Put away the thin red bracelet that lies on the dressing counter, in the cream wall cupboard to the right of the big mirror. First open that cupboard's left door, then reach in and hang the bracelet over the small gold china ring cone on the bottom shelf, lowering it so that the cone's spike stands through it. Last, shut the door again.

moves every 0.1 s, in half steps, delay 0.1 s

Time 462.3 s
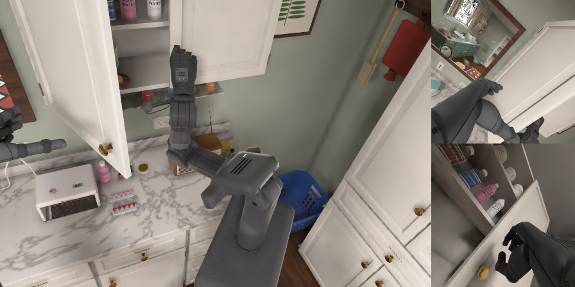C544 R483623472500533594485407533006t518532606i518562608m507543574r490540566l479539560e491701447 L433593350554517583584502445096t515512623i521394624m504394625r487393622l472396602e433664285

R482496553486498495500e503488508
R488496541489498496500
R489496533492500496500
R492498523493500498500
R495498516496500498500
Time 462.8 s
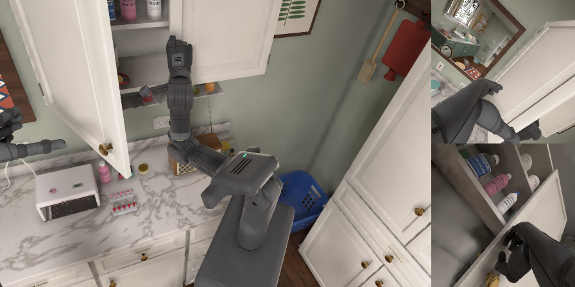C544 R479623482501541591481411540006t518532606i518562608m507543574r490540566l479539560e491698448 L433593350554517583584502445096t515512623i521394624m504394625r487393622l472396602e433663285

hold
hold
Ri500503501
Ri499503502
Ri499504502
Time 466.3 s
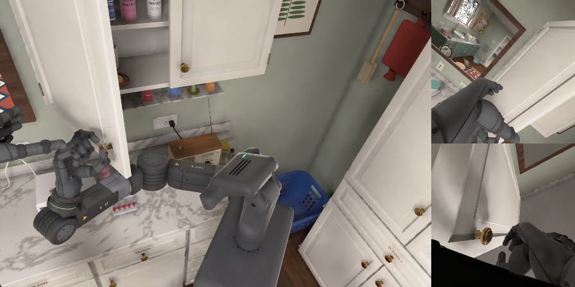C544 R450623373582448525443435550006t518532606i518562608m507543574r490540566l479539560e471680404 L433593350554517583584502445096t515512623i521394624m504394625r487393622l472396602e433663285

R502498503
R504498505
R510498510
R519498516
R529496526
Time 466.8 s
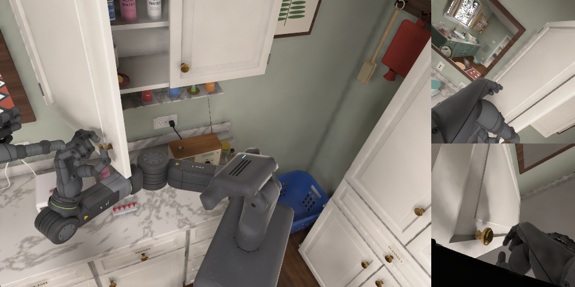C544 R451623375581447525443435550006t518532606i518562608m507543574r490540566l479539560e471680406 L432593350554517583584502445096t515512623i521394624m504394625r487393622l472396602e433663285

R538496534498500501500
R547496547499492508500
R552498556499480516500
R562498574498468524500e516524558
R570498590497462530500e519552556
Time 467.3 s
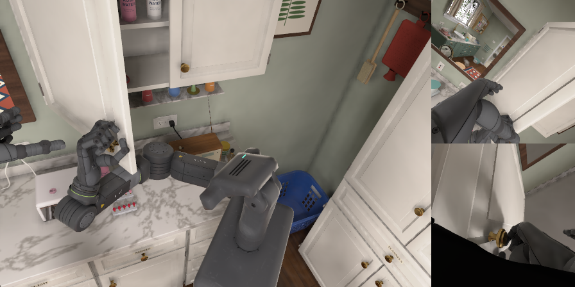C544 R462623386582454535443431544006t518532606i518562608m507543574r490540566l479539560e474682419 L433593350554517583584502445096t515512623i521394624m504394625r487393622l472396602e433663285

R571498606495458534500e521580545
R567498614492458533500e523578538
R559498620489458533500
R553498622488458531500
R544498627485458531500
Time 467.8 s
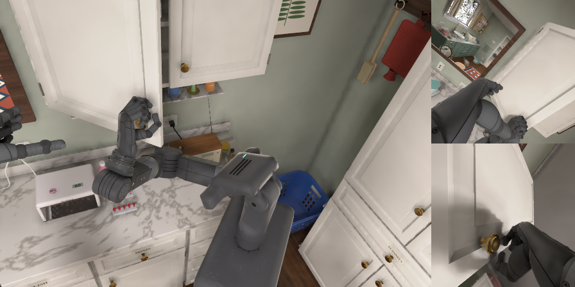C544 R475624412575477562449420531006t518532606i518562608m507543574r490540566l479539560e478696428 L433593350554517583584502445096t515512623i521394624m504394625r487393622l472396602e433663285

R537498630483456530500e533514558
R527498630480456530500e527528537
R519498630479456528500e523534525
R509498630477456527500e518540507
R501498629476458525500e511534502
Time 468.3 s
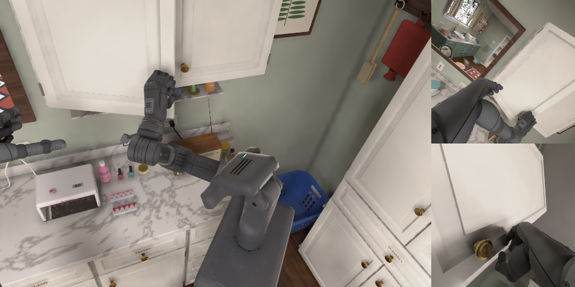C544 R481625444550505587460413528006t518532606i518562608m507543574r490540566l479539560e485701438 L433593350554517583584502445096t515512623i521394624m504394625r487393622l472396602e433663285

R493498618477462519500
R489500603479466515500
R488498584481472512500
R487498570484476509500
R486498555488480507500
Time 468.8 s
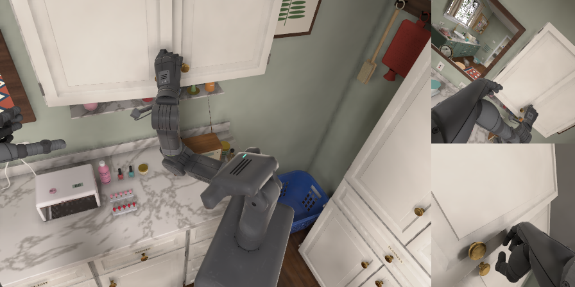C544 R477626472520528594464413534006t518532606i518562608m507543574r490540566l479539560e487705440 L433593350554517583584502445096t515512623i521394624m504394625r487393622l472396602e433663285

R489498546492484506500
R490498537492486503500
R493498530492490503500
R495496521495492504500
R497498512497494502500
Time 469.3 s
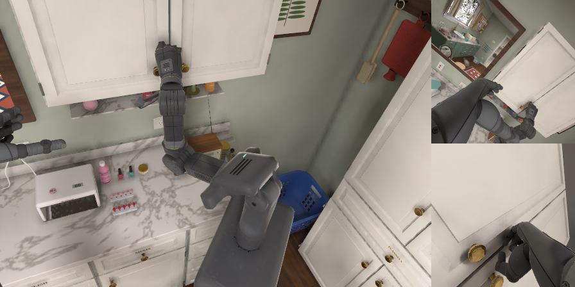C544 R474626480509535593464414535005t518532606i518561607m507543574r490540566l479539560e488704441 L433593350554517583584502445096t515512623i521394624m504394625r487393622l472396602e433663285

R498500511
hold
Ri499504501
Ri499504502
Ri499505502
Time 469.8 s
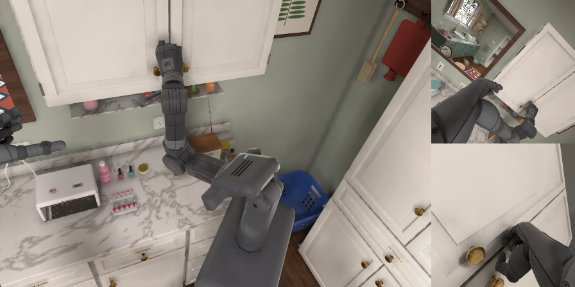C544 R474626480506535593464413535004t518532606i518559606m507543574r490540566l479539560e488704441 L433593349554517583584502445096t515512623i521394624m504394625r487393622l472396602e433664285

R501504502t499494501i498512502
R504506489t499489501i497519502
R513508463t498487501i497526500
R524510432t499488501i497525500
R535510402t499492501i499509500e477490469
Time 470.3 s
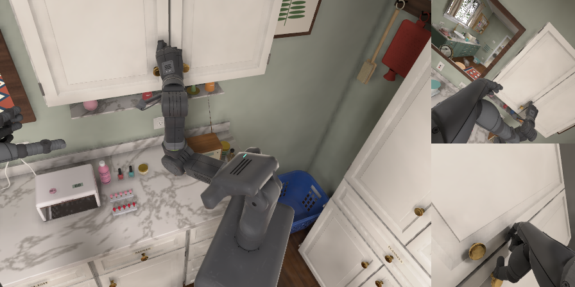C544 R475627476507535593463414535026t516521607i516580608m507543574r490540566l479539560e487704440 L432593350554517583584501445096t515512623i521394624m504394625r487393622l472396602e433664285

R543510386i500497502e474484465
R542510389i501491501
R536510404t500499500
R525510429
R518506454
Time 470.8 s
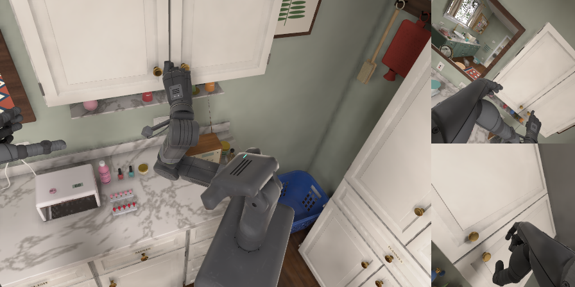C544 R484630450507535593464414535032t516515608i516580609m507543574r490540566l479539560e480701430 L433593350554517583584502445096t515512623i521394624m504394625r487393622l472396602e433663285

R512504476
hold
hold
hold
R503498500
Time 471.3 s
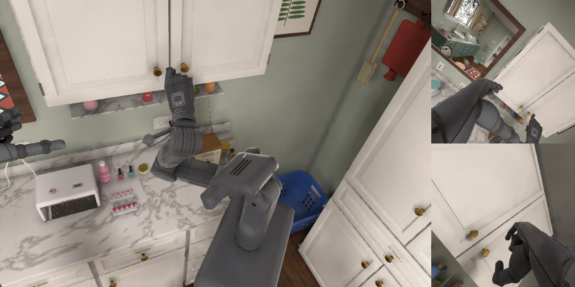C544 R485631447507536593463414536032t516515608i516579609m507543574r490540566l479539560e479700428 L433593350554517583584502445096t515512623i521394624m504394625r487393622l472396602e433664285

hold
hold
hold
R502498499
hold
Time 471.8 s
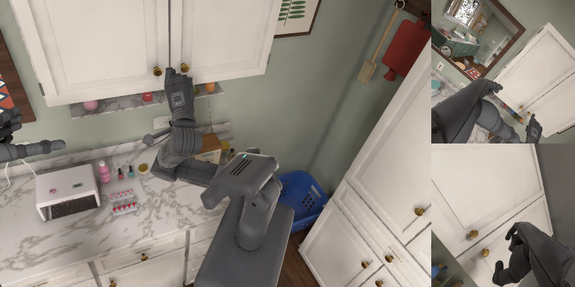C544 R485631447507536593463414536032t516515608i516579609m507543574r490540566l479539560e479700428 L433593350554517583584502445096t515512623i521394624m504394625r487393622l472396602e433664285

hold
hold
hold
hold
hold
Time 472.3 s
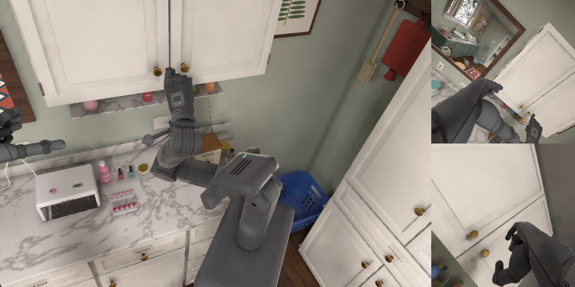C544 R485631446507536593463414536032t516515608i516579609m507543574r490540566l479539560e479700427 L433593350554517583584502445096t515512623i521394624m504394625r487393622l472396602e433664285

hold
hold
hold
hold
hold
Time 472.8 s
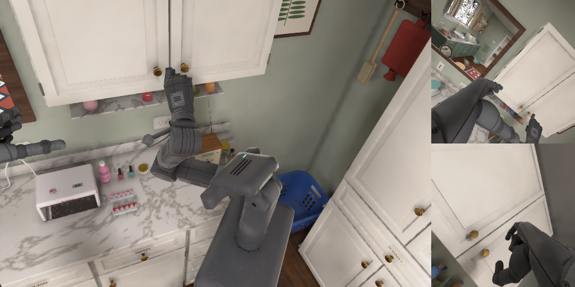C544 R485631446507536593463414536032t516515608i516579609m507543574r490540566l479539560e479700427 L433593350554517583584502445096t515512623i521394624m504394625r487393622l472396602e433664285

hold
hold
hold
hold
hold
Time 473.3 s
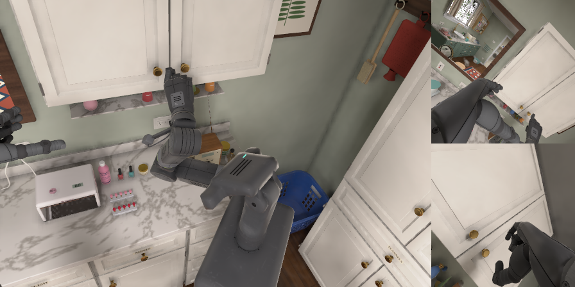C544 R485631446507536593463414536032t516515608i516579609m507543574r490540566l479539560e479700427 L433593350554517583584502445096t515512623i521394624m504394625r487393622l472396602e433664285

done
